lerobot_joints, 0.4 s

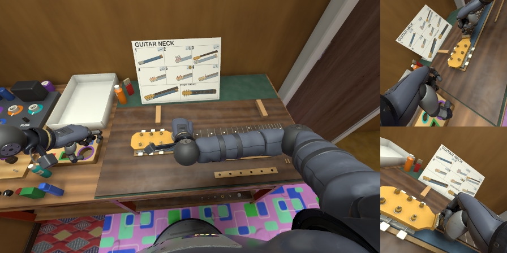R joints 51 25 -89 115 -5 -90 95, 490 -13 943, 33 7 -94, 94 -8 33, 0, tips 21 44 80, 17 48 124, 6 43 74, -10 40 66, -23 39 60. L joints 69 82 -88 123 73 -40 5, 435 283 993, 0 1 -100, -77 63 1, 37, tips 15 -11 113, 15 -82 113, 7 -44 74, -10 -40 66, -22 -39 60. Torso joints 789. Base. Head -9 54. Camera 122 -11 1493, 58 -9 -81, -16 -99 0
{"right_j1.pos": 50.8, "right_j2.pos": 24.6, "right_j3.pos": -88.9, "right_j4.pos": 115.2, "right_j5.pos": -5.2, "right_j6.pos": -89.9, "right_j7.pos": 95.4, "right_grip.pos": 0, "right_thumb_x.pos": 21.4, "right_thumb_y.pos": 43.9, "right_thumb_z.pos": 80.5, "right_index_x.pos": 17.3, "right_index_y.pos": 47.6, "right_index_z.pos": 124.5, "right_middle_x.pos": 6.2, "right_middle_y.pos": 43.4, "right_middle_z.pos": 74.4, "right_ring_x.pos": -10.0, "right_ring_y.pos": 40.1, "right_ring_z.pos": 66.3, "right_little_x.pos": -22.6, "right_little_y.pos": 38.7, "right_little_z.pos": 60.1, "left_j1.pos": 68.6, "left_j2.pos": 82.1, "left_j3.pos": -87.6, "left_j4.pos": 123.3, "left_j5.pos": 73.5, "left_j6.pos": -39.5, "left_j7.pos": 5.3, "left_grip.pos": 38, "left_thumb_x.pos": 15.4, "left_thumb_y.pos": -11.3, "left_thumb_z.pos": 112.5, "left_index_x.pos": 15.2, "left_index_y.pos": -82.0, "left_index_z.pos": 113.1, "left_middle_x.pos": 6.5, "left_middle_y.pos": -43.8, "left_middle_z.pos": 74.0, "left_ring_x.pos": -9.9, "left_ring_y.pos": -40.2, "left_ring_z.pos": 65.8, "left_little_x.pos": -21.6, "left_little_y.pos": -39.0, "left_little_z.pos": 59.6, "t1.pos": 789.4, "forward.pos": 0.0, "left.pos": 0.0, "turn_left.pos": 0.0, "pan.pos": -9.0, "tilt.pos": 54.0}

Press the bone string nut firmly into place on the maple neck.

{"right_j1.pos": 50.4, "right_j2.pos": 24.5, "right_j3.pos": -89.1, "right_j4.pos": 114.5, "right_j5.pos": -5.5, "right_j6.pos": -89.4, "right_j7.pos": 95.6, "right_grip.pos": 0, "right_thumb_x.pos": 21.4, "right_thumb_y.pos": 43.7, "right_thumb_z.pos": 80.5, "right_index_x.pos": 17.2, "right_index_y.pos": 47.6, "right_index_z.pos": 124.4, "right_middle_x.pos": 6.2, "right_middle_y.pos": 43.0, "right_middle_z.pos": 74.8, "right_ring_x.pos": -9.7, "right_ring_y.pos": 40.0, "right_ring_z.pos": 67.1, "right_little_x.pos": -22.5, "right_little_y.pos": 38.7, "right_little_z.pos": 60.0, "left_j1.pos": 68.6, "left_j2.pos": 82.1, "left_j3.pos": -87.6, "left_j4.pos": 123.3, "left_j5.pos": 73.4, "left_j6.pos": -39.5, "left_j7.pos": 5.4, "left_grip.pos": 38, "left_thumb_x.pos": 14.7, "left_thumb_y.pos": -11.8, "left_thumb_z.pos": 112.3, "left_index_x.pos": 14.5, "left_index_y.pos": -82.1, "left_index_z.pos": 112.9, "left_middle_x.pos": 6.5, "left_middle_y.pos": -43.4, "left_middle_z.pos": 73.3, "left_ring_x.pos": -9.9, "left_ring_y.pos": -40.2, "left_ring_z.pos": 65.1, "left_little_x.pos": -21.4, "left_little_y.pos": -39.0, "left_little_z.pos": 59.7, "t1.pos": 789.3, "forward.pos": -0.1, "left.pos": 0.0, "turn_left.pos": 0.0, "pan.pos": -9.0, "tilt.pos": 54.0}
